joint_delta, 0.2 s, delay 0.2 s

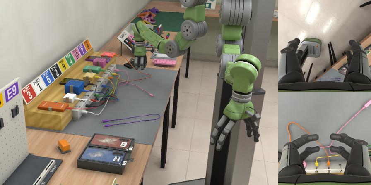R joints 66 -7 36 75 125 138 0, 233 -554 100, -5 4 -100, 48 88 1, 26, tips 18 -21 130, 18 21 131, -18 21 131, -18 -21 131. L joints 66 -16 84 46 116 152 -124, 250 574 258, 0 0 -100, 100 10 0, 126, tips 18 74 147, 18 -74 147, -18 -74 147, -18 74 147. Torso joints 819. Base. Camera 872 1493 893, -27 -87 -41, -96 28 3

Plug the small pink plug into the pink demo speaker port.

R500502499498501499500501t500500501i500500500m500500500r500500501 L500497502501499500500500 B500501500
